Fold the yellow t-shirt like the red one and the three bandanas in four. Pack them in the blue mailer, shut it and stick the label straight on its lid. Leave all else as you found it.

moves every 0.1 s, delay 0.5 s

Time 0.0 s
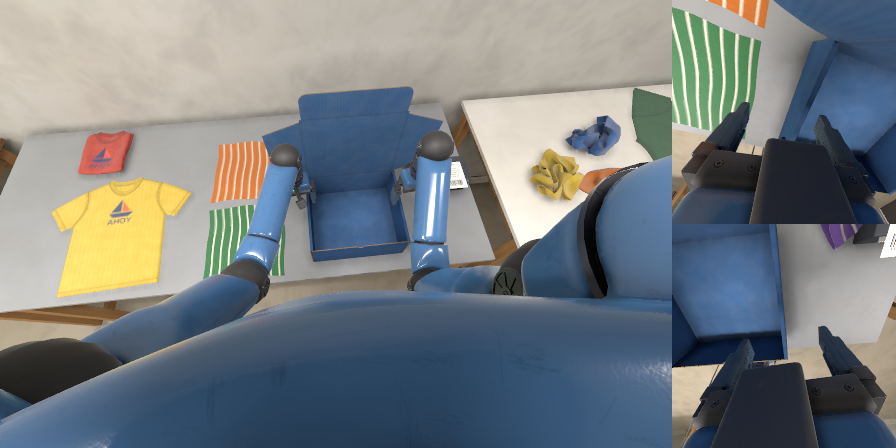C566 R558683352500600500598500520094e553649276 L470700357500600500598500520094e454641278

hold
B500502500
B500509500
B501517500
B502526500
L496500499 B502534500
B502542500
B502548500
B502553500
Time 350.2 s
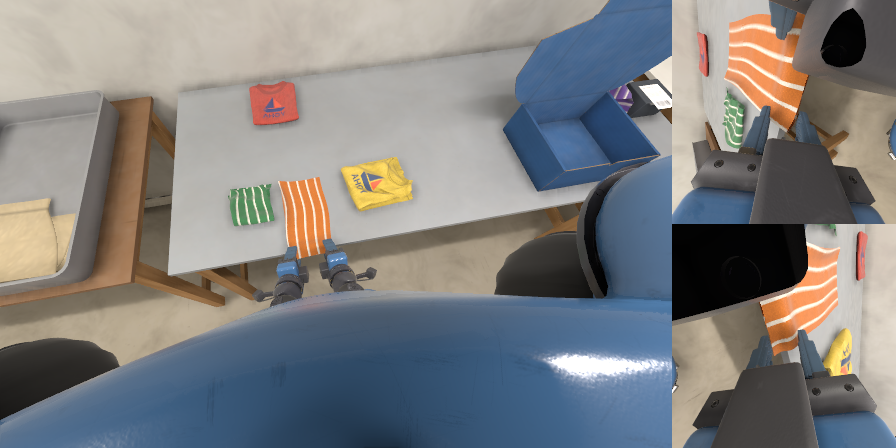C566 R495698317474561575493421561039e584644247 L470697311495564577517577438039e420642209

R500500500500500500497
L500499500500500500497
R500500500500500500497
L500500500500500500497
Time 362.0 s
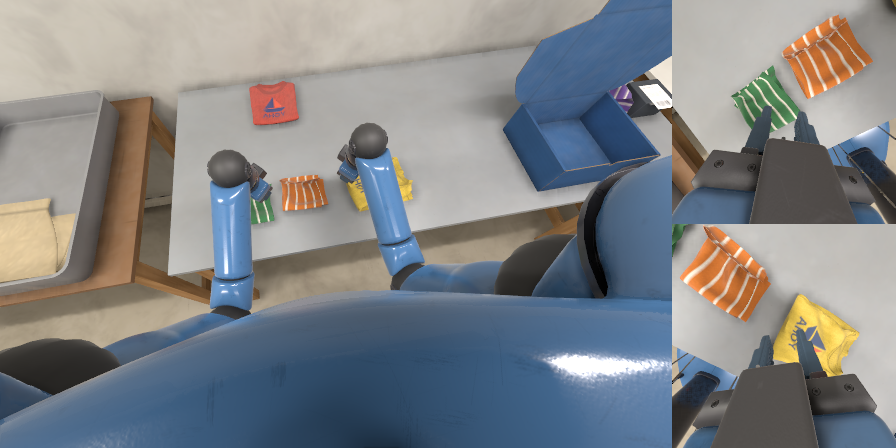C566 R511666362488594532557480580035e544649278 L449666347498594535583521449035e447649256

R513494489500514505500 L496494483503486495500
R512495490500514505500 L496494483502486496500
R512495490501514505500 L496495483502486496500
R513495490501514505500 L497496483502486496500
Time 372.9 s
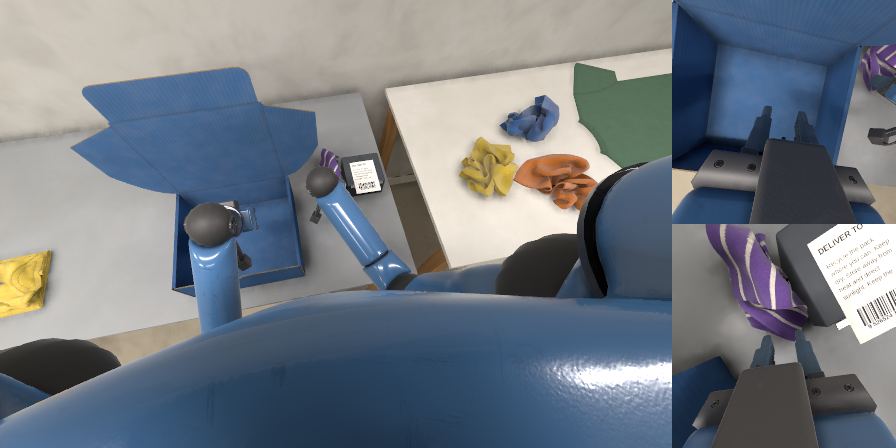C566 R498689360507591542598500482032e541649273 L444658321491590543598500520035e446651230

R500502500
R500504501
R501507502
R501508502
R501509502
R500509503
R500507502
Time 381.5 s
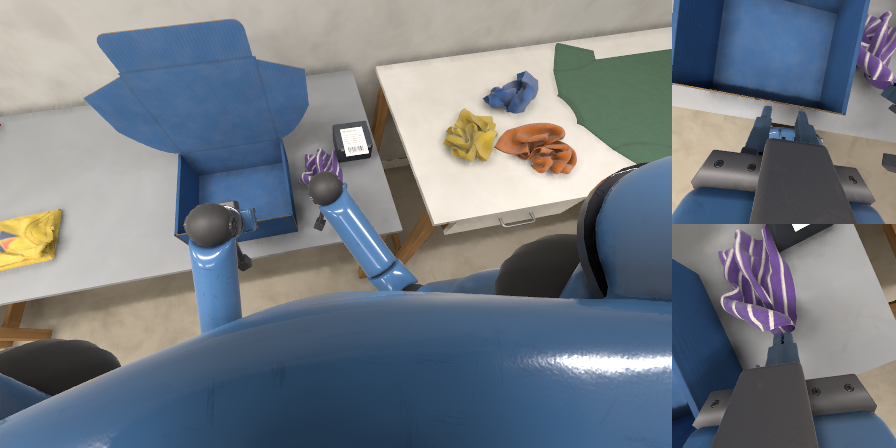C566 R498679355503588547600500493002e544650270 L443658322491589544598500520035e446651232

hold
hold
hold
hold
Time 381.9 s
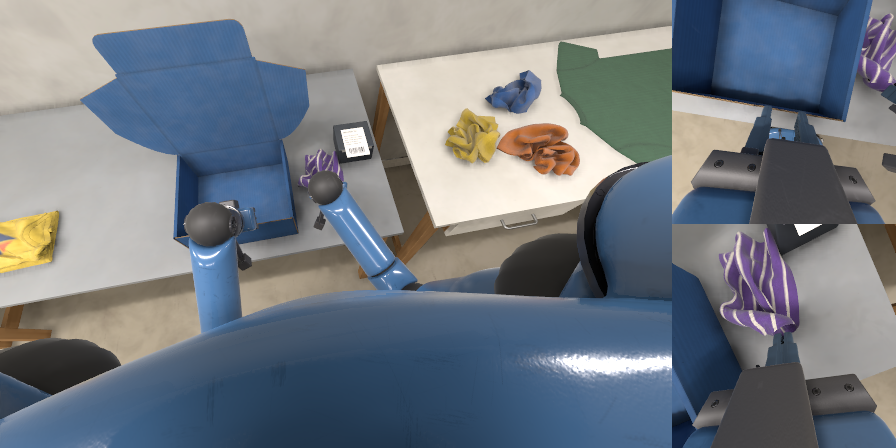C566 R498680354503589546600500493002e544650267 L444658321491590543598500520035e446651230

hold
R500497499501499500500 L500499499500500500515
R499494499 L500499499501501500500
R497490500502498500500 L499498500
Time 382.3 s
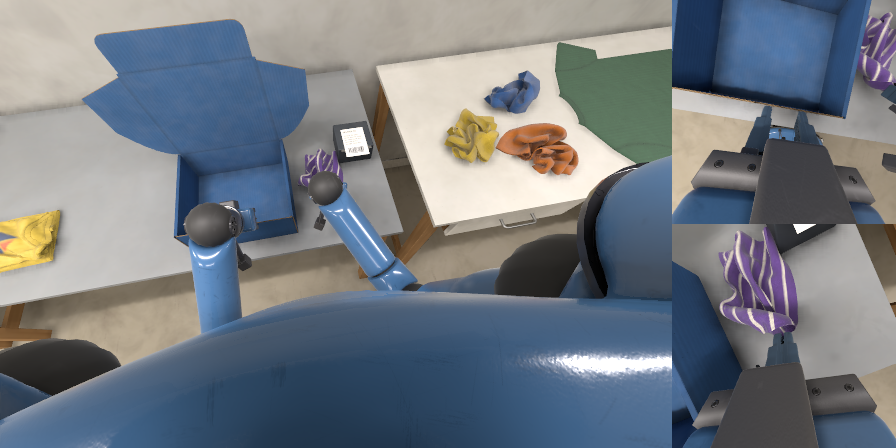C566 R498680354503589546600500493002e544650268 L444658321491590543598500520035e446651230

R496485501503496500500 L499498501501502500500
R496479501503494500500 L499497501502502500500
R495474501504494500500 L499497500502503500500
R494470501505494500500 L499496501502503501500
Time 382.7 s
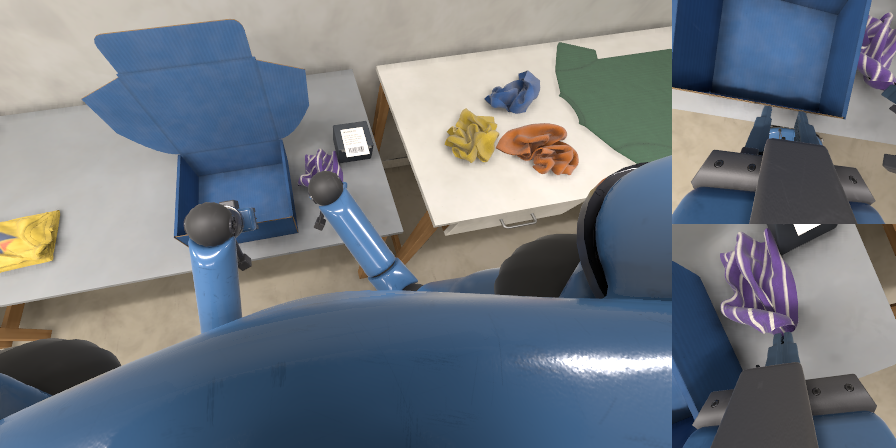C566 R498679354503588547600500494002e544650268 L444658321491590543598500520035e446651230

R494468502505493500500 L499496502503503501500
R495467504505493500500 L499496502503504500500
R495467505506494501500 L500496503503504500500
R496467506507494501500 L500495506504505500500
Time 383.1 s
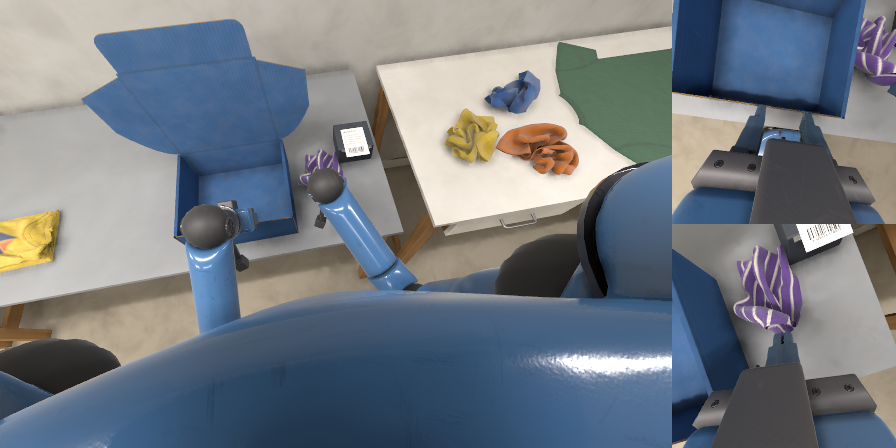C566 R496671354499586551600500501002e544650268 L443657321492589546599500517050e446651229

R496467507508494501500 L500496507505506500500
R496467508509495502500 L501496509506506500500
R496467509509496502500 L501496510505506500500
R496467509508496502500 L500496511505507500500
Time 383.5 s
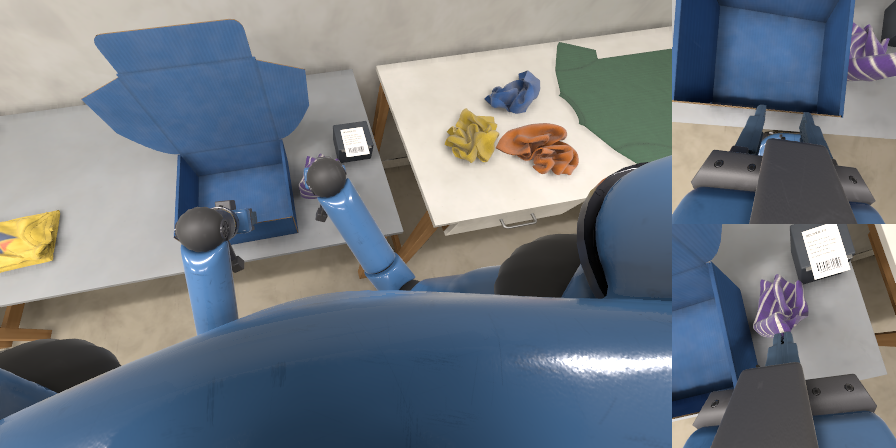C566 R494659356494583556600500510002e542650270 L443655322494587549599500512050e446651228

R495467509508495502500 L500496513505507500500
R495467509508495501500 L500496513505506500500
R496466509509495502500 L501496512505506500500
R497467507509495502500 L501496511506508499500
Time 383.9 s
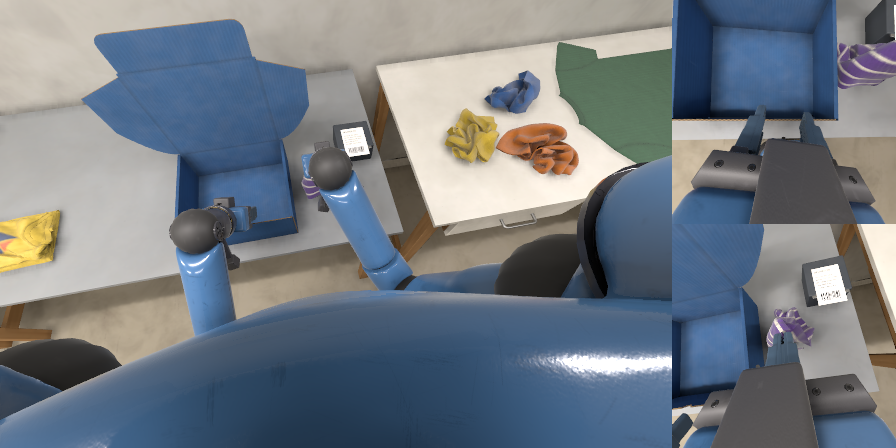C566 R492643359487574566598501519002e540649272 L443653326499583556600499502050e447650227

R497466505509496503500 L501495510506509499500
R497466505509497503500 L501494510506508499500
R497466505509497503500 L501494510506508499500
R497466505509497503500 L501495510507509498500
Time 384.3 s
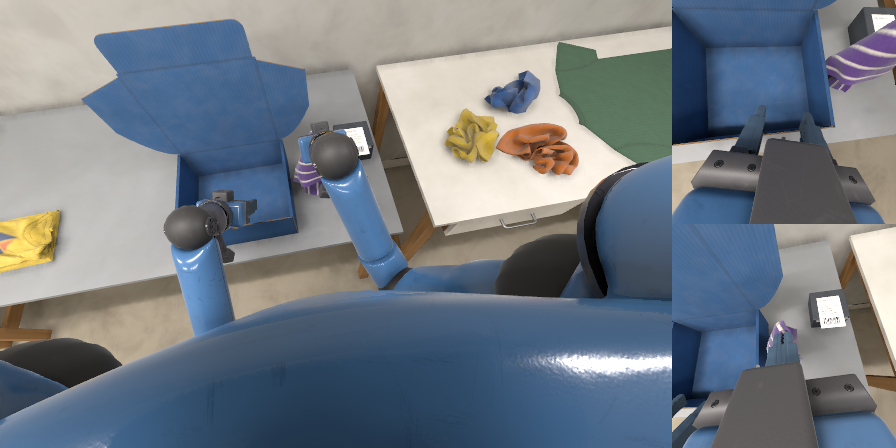C566 R490630362481566572597500525002e537648277 L443652331504579561600500493050e447651229

R497465505509496503500 L501494511508510498500
R497465504509496503500 L502495511507511498500
R498466503508497503500 L503496511506511498500
R499469503507498503500 L505497511506509498500
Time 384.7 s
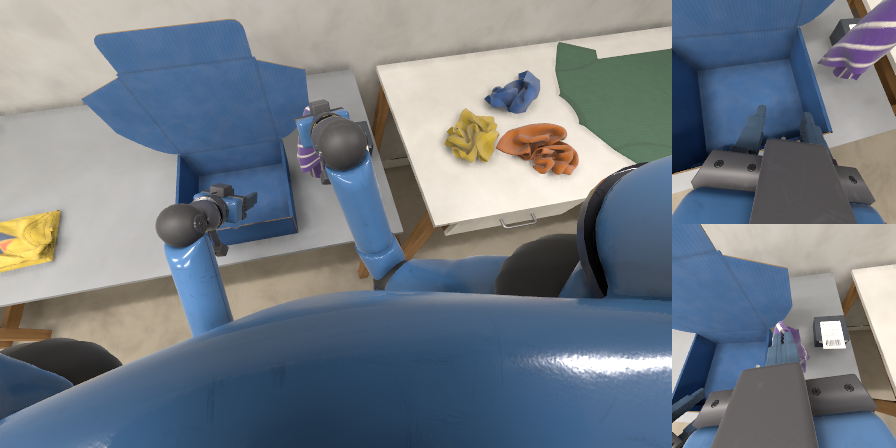C566 R488615365474555579595500531002e534646281 L444650336513573567598499481050e447651230

R500471502506498502500 L506497511505508498500
R500476502505498502500 L507498509504508498500
R500482501504499502500 L506498507504507498500
R500489500 L504498505503505499500
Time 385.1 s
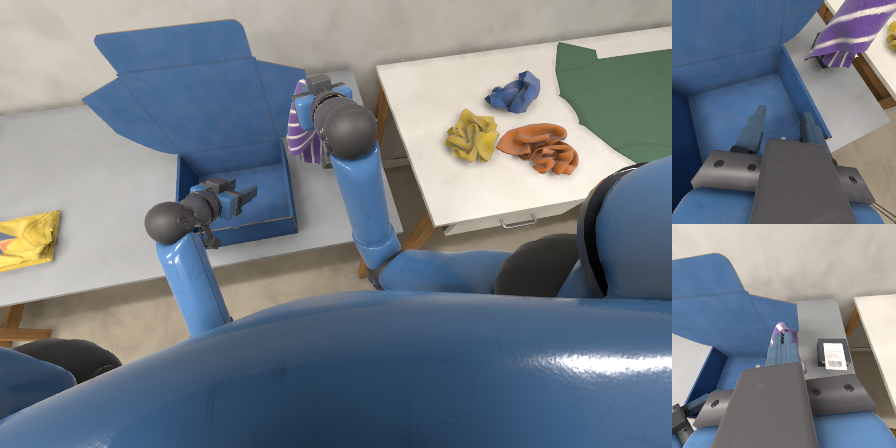C566 R487598367466541585593500537002e531644286 L444648341528564571593499464050e447651233

R500493500501499501500 L503499502502503499500
L502500501
hold
hold
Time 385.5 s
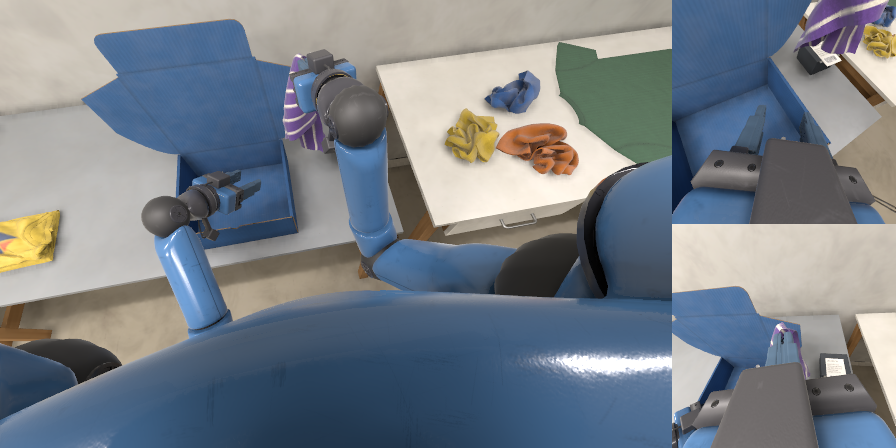C566 R487587368463534587592500539002e527641292 L447647345538559572589500454050e446651236

hold
hold
hold
hold
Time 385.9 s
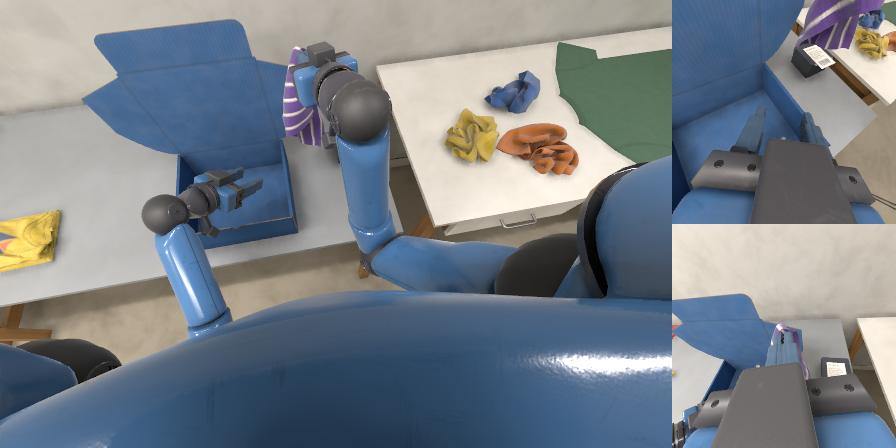C566 R487584369462531587592500540002e526640294 L448646347542556572586500449050e446651238

hold
hold
hold
hold
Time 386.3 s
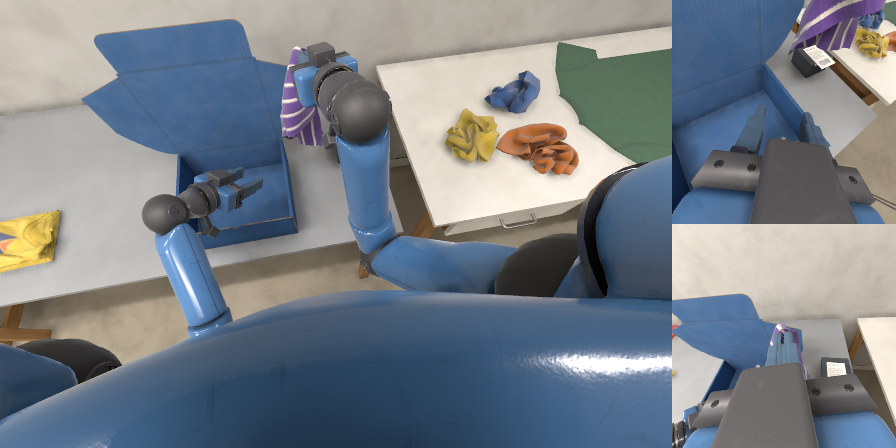C566 R487584369462531587592500540002e526640294 L448646347542556572586500449050e446651238

hold
hold
hold
hold
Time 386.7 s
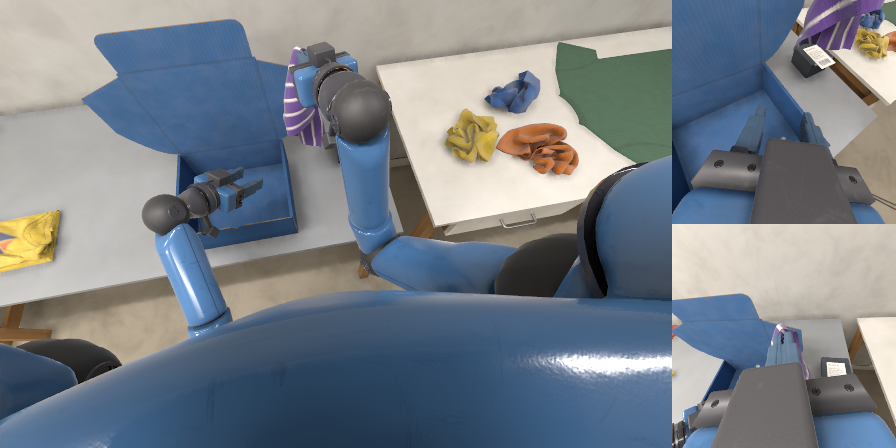C566 R487584369462531587592500540002e526640294 L448646347542556572586500449050e446651238

hold
hold
hold
hold
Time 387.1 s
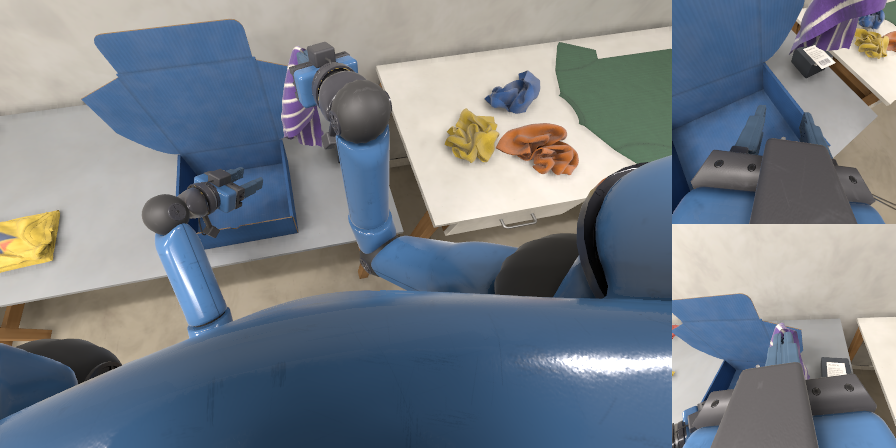C566 R487584369462531587592500540002e526640294 L448646347542556572586500449050e446651238

hold
hold
hold
hold
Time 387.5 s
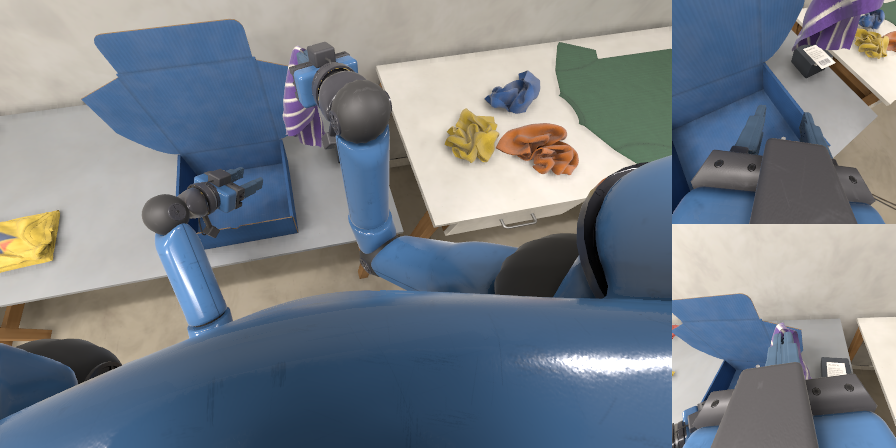C566 R487584369462531587592500540002e526640294 L448646347542556572586500449050e446651238

hold
hold
hold
hold
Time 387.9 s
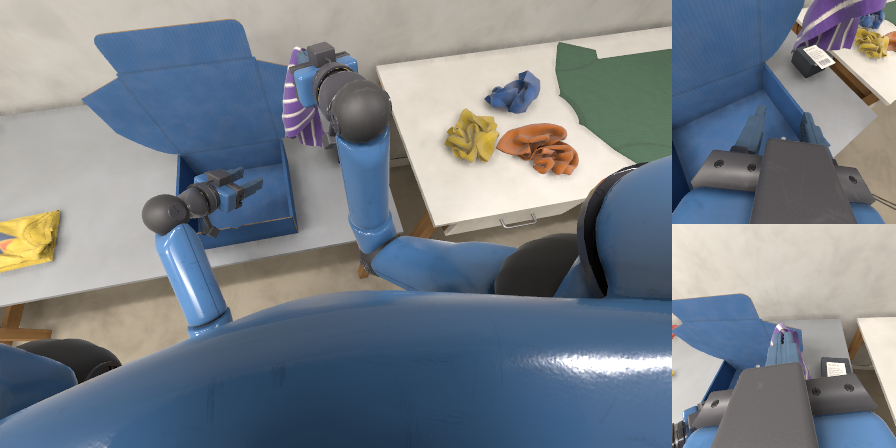C566 R487584369462531587592500540002e526640294 L448646347542556572586500449050e446651238

hold
hold
hold
hold
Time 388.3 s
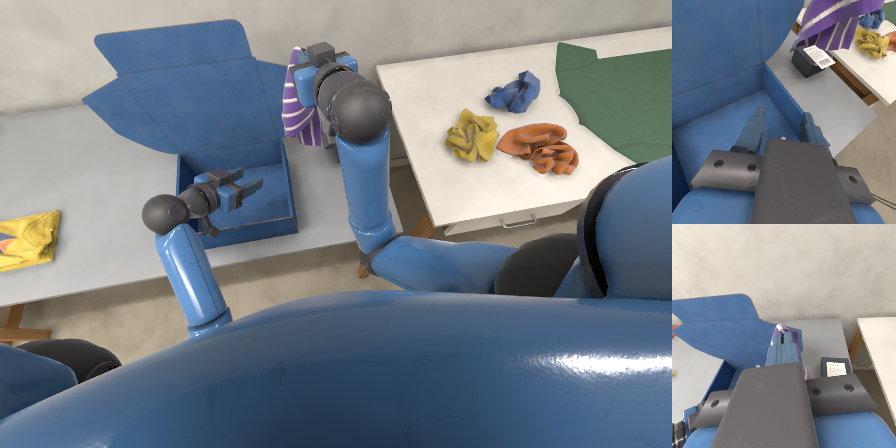C566 R487584369462531587592500540002e526640294 L448646347542556572586500449050e446651238

R500500500500501502500
R500500500499502504500
R501499499497502506500
R501499499496503508500
R501500500496504510500
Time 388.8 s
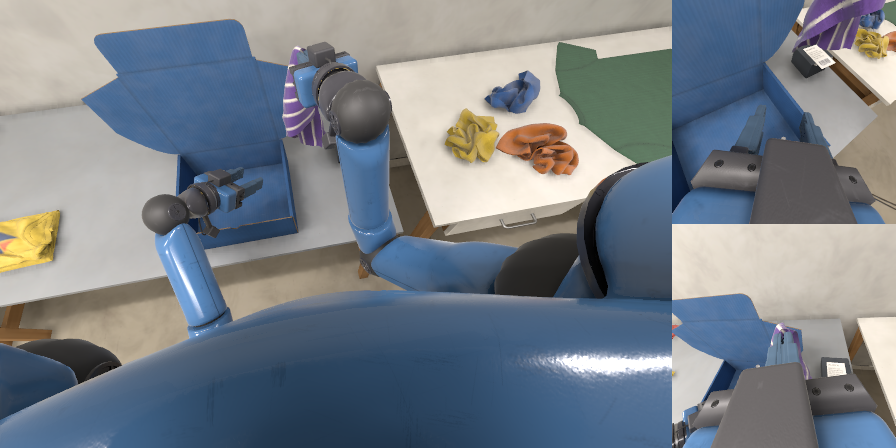C566 R487584369462531587592500540002e526640294 L448646347542556572586500449050e446651238

R500500501496505512500
R501499500495505513500
R501500500495505513500
R501500500495505513500
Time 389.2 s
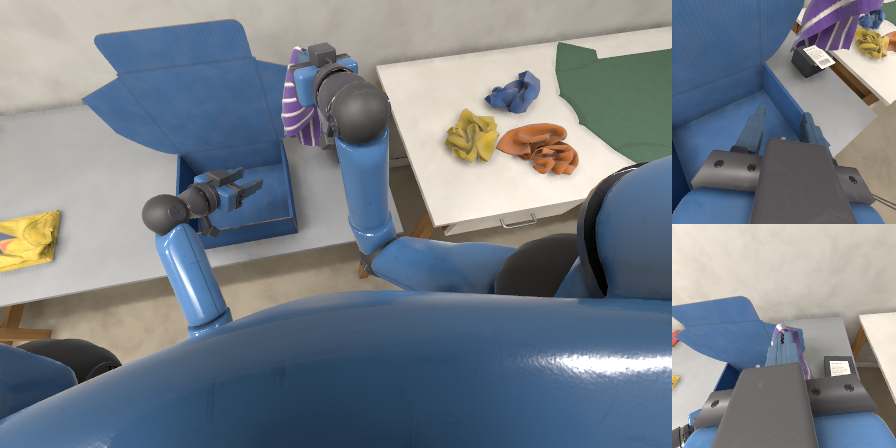C566 R487584368462531587592506538002e527640294 L448646347542556572586500449050e446651238

R500500500495505513500
R500499500495505513500
R501499500495505513500
R501499500495505513500
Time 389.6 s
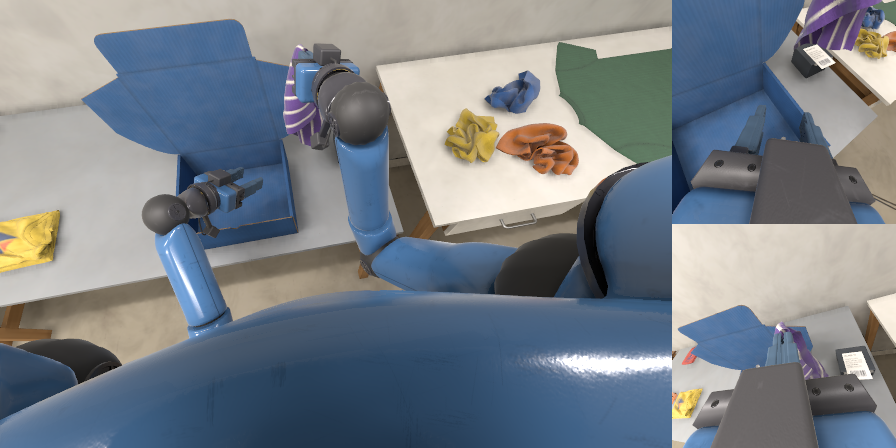C566 R487584369463530588592525530002e527640293 L448646347542556572586500449050e446651238

R501500500495505512500
R501500500495505512500
R501500499495505513500
R501500499495505513500
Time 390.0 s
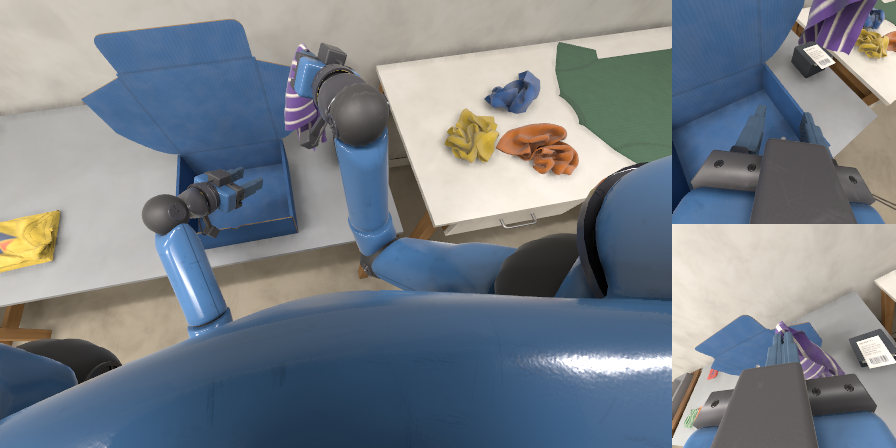C566 R488584369464530588587545521002e527640293 L448646347542556572586500449050e446651238

R501499500495505513500
R501499500495505513500
R501500500495505513500
R501500500495505513500
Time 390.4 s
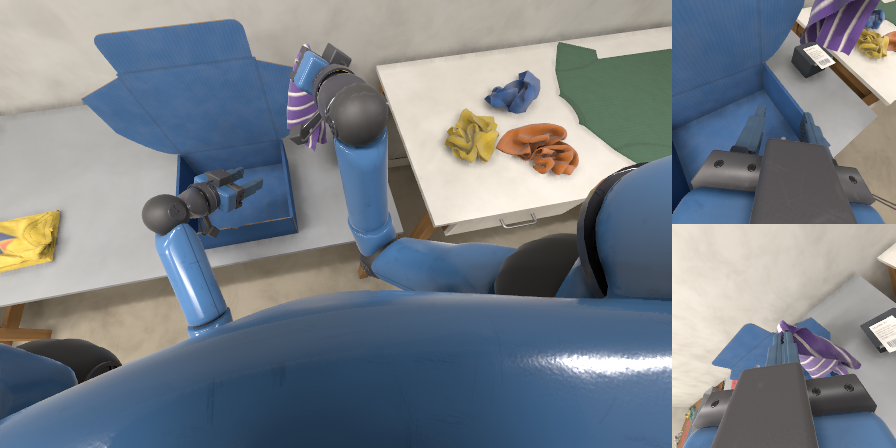C566 R488584369465530589578562510002e526640293 L448646347542556572586500449050e446651238

R501500500495505513500
R501500500495505513500
R501500500495505513500
R500500500495505512500
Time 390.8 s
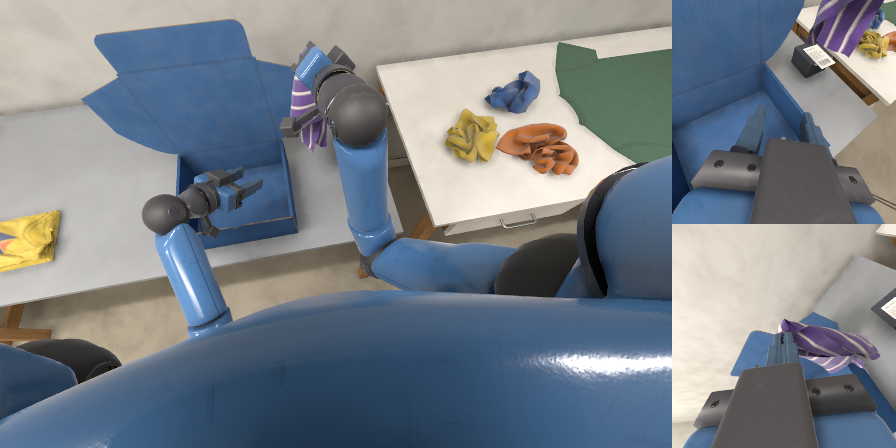C566 R488584369466530589564577499002e526640293 L448646347542556572586500449050e446651238

R500500500495505512500
R501499500495505513500
R501499500495504512500
R501500500496504511500
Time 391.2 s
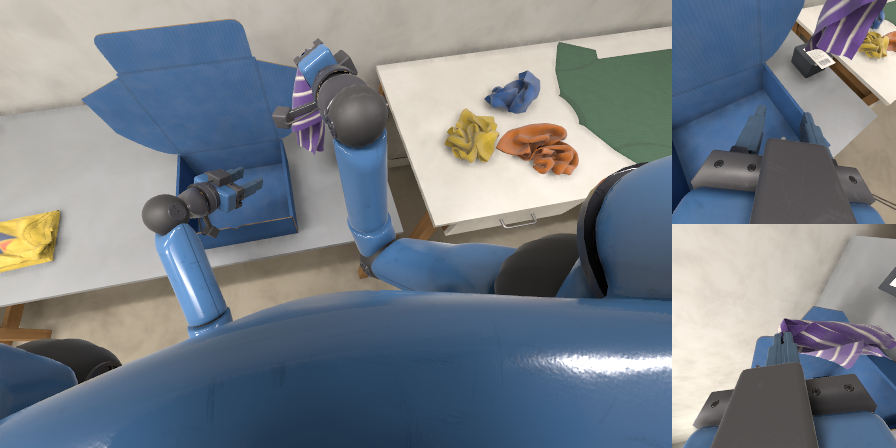C566 R489584369466530589547588488002e526640293 L448646347542556572586500449050e446651238

R501500500497504509500
R501500500497503507500
R500499500498502505500
R500499500499501503500
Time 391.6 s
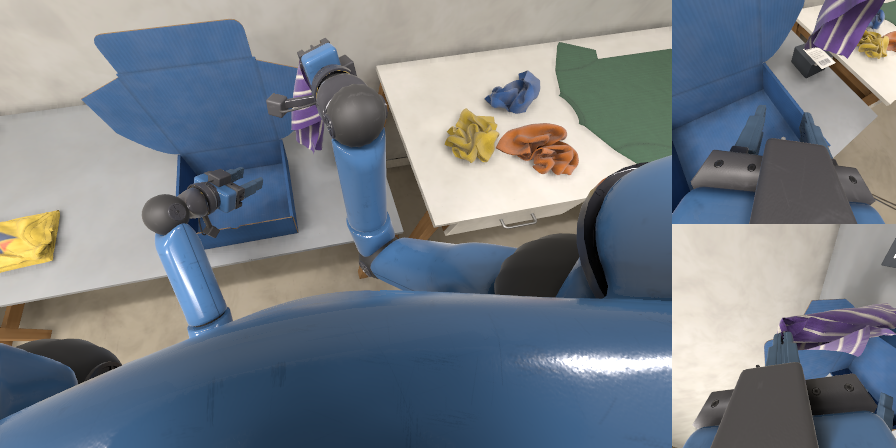C566 R489584369468530590528594478002e526640293 L448646347542556572586500449050e446651238

hold
hold
hold
hold
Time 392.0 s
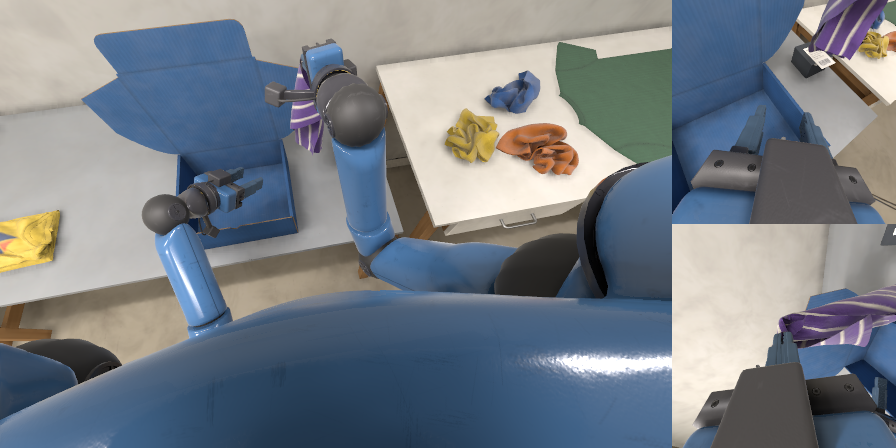C566 R489584369468531590513595472002e526640293 L448646347542556572586500449050e446651238

hold
hold
hold
hold
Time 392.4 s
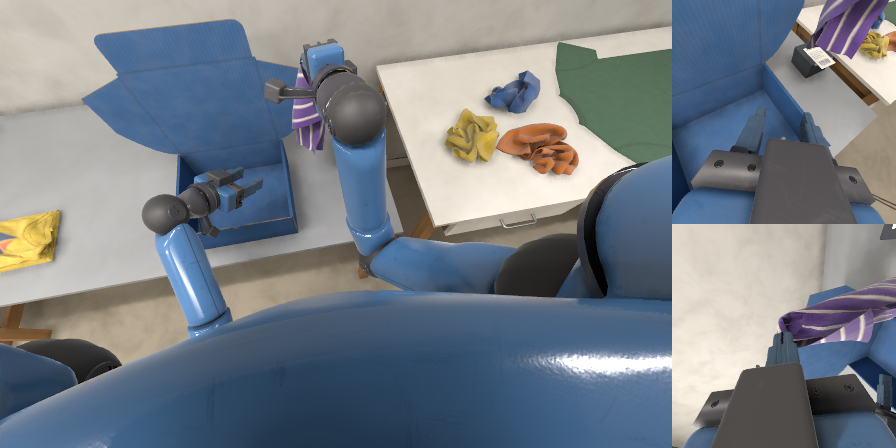C566 R489584369468531590510595471002e526640293 L448646347542556572586500449050e446651238

hold
hold
hold
hold
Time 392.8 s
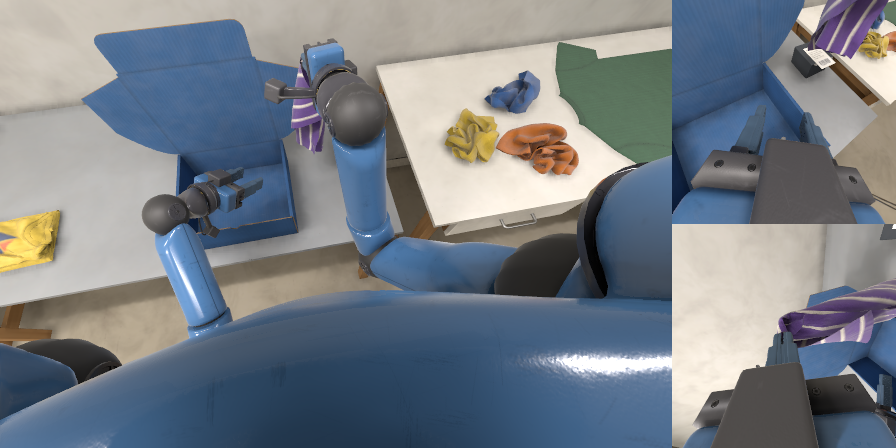C566 R489584369468531590510595471002e526640293 L448646347542556572586500449050e446651238

hold
L502499499500499500500
L504499498501498500500
L508498498502497499500
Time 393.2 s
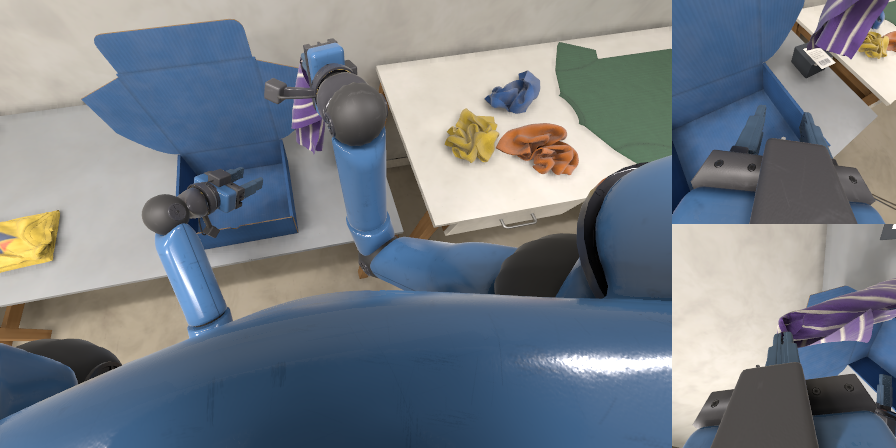C566 R489584369468531590510595471002e526640293 L448646347542556572586500449050e446651238

L512497498503495499500
L517496497504493498500
L521495496505492498500
L523495496506490498500
L525494498507489497500
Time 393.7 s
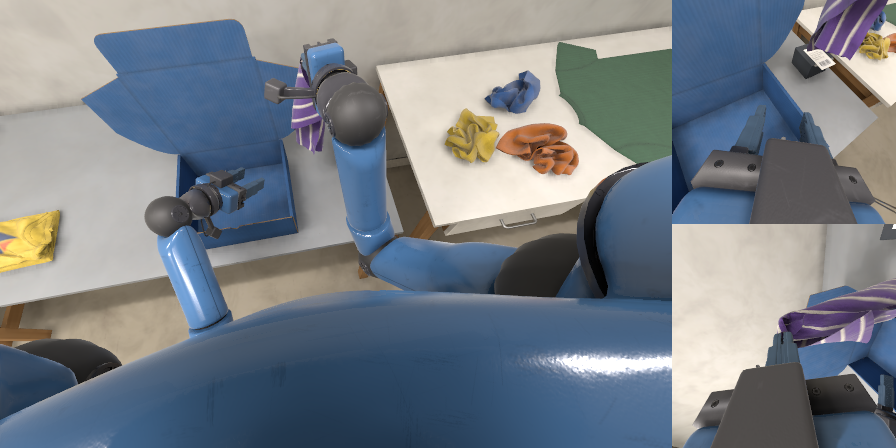C566 R489584369468531590510595471002e526640293 L449646346541555573587500451050e446651236

L526493500508489497500
L525493503508488497500
L524493506508489498500
R500500500 L525492509508489499500
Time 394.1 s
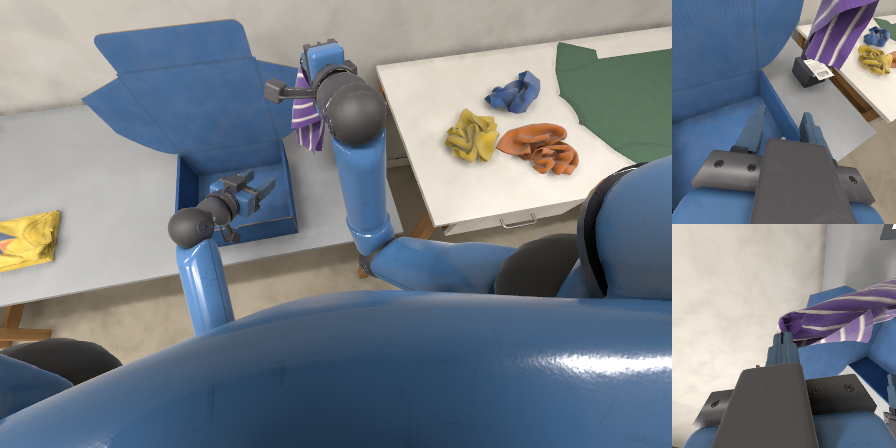C566 R489584369468531590510595471002e526640293 L457644345533549580592501461050e448651228

L525491510508489499500
L524492509508489499500
L521492508508490499500
L519493508507491499500
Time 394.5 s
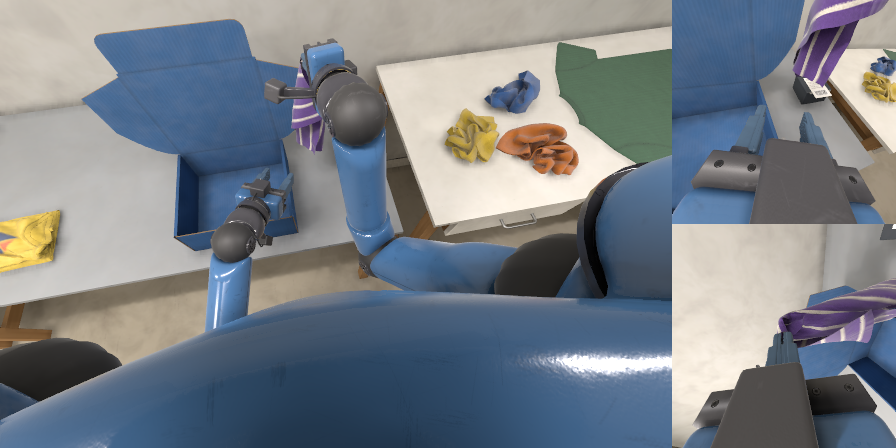C566 R489584369468531590510595471002e526640293 L468642346520538590598500478050e444649220

L516494507506493500500
L512494505505494500500
L507496503503496500500
L504498502501498500500
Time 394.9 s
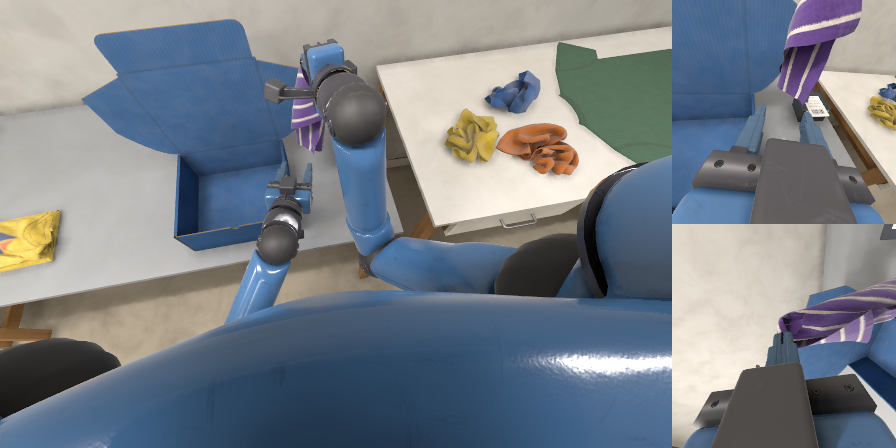C566 R489584369468531590510595471002e526640293 L479638349505527596600501494050e441650226

L502499501
hold
hold
L500501503
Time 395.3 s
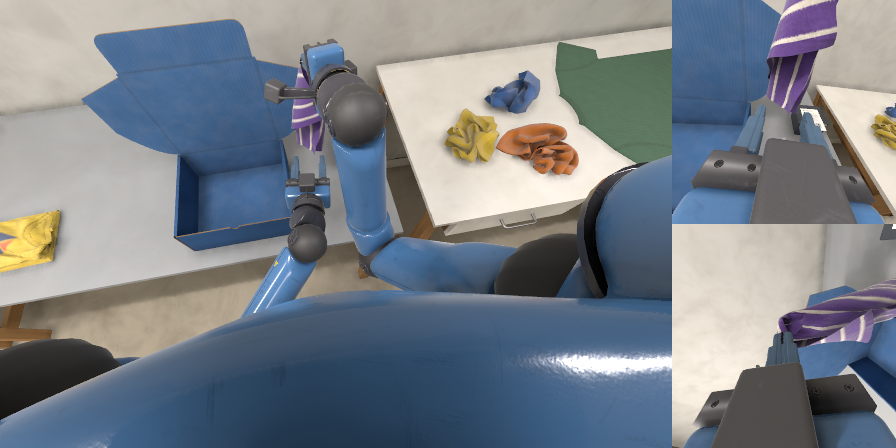C566 R489584369468531590510595471002e526640293 L486636352495518598600500505050e444651233

L500501506
L500502510
L500502513
L499502514
L499502513
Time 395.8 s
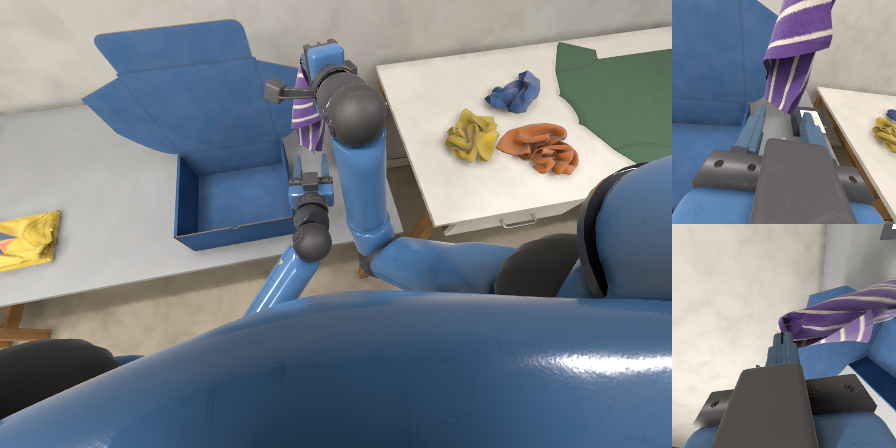C566 R489584369468531590510595471002e526640293 L487635353494518598600500506050e445651235

L500503513
L500502513
L500502511
L500501508
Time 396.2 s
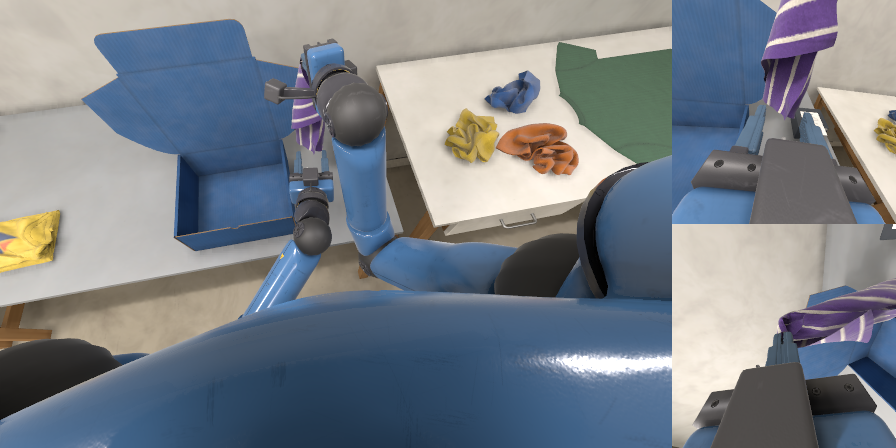C566 R489584369468531590510595471002e526640293 L487636356494518598600500506050e447651237

hold
hold
hold
hold
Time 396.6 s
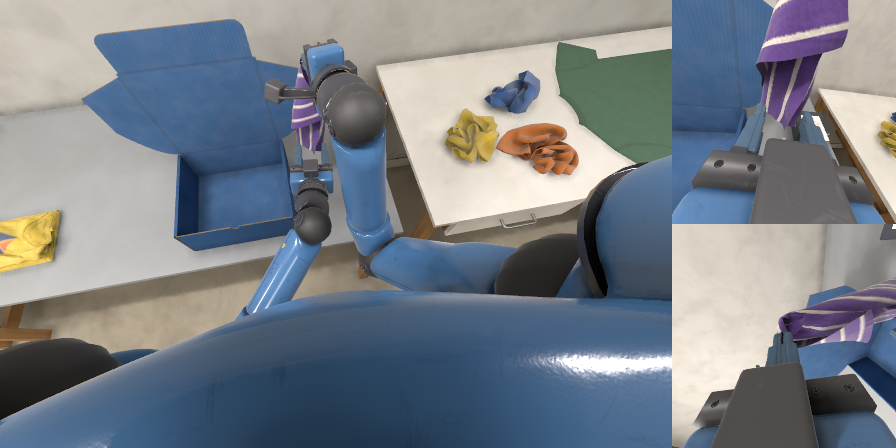C566 R489584369468531590510595471002e526640293 L486637362494518598600500506050e449651241

L500499500500500500495
hold
L500500500501500500495
L500500500501500500495
hold
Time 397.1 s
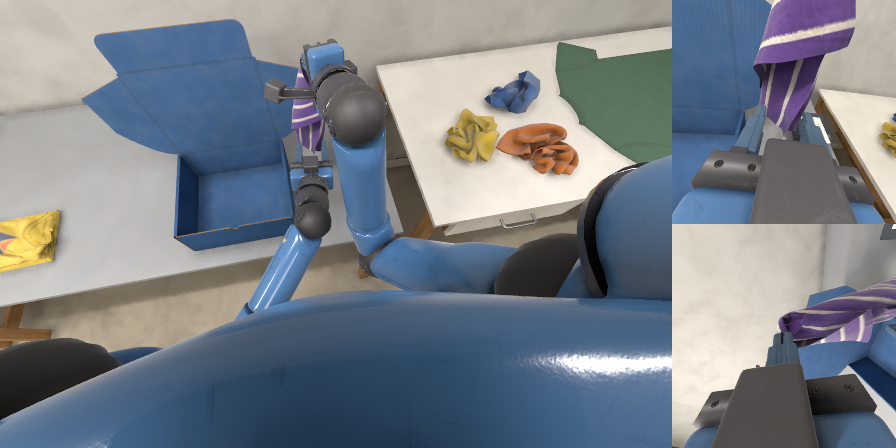C566 R489584369468531590510595471002e526640293 L486638365494518598600500506050e450651242

hold
hold
hold
L500500500499500500495
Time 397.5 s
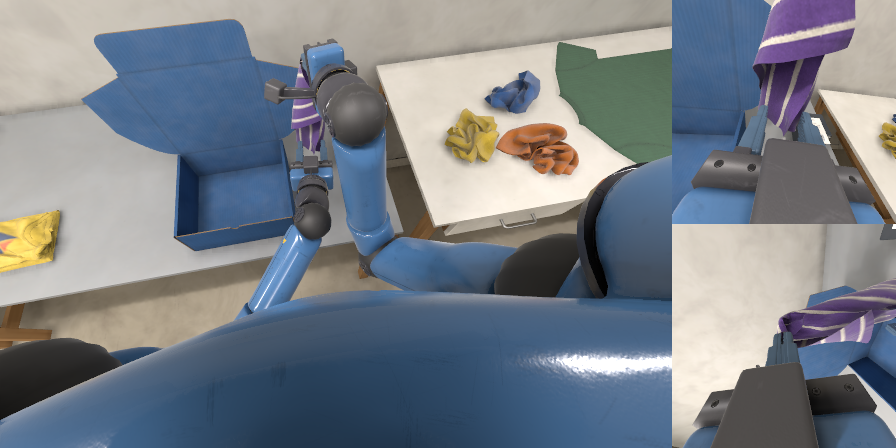C566 R489584369468531590510595471002e526640293 L486638365494517598600500506045e450651242

hold
L500499499500500500495
hold
L500500500500500500495
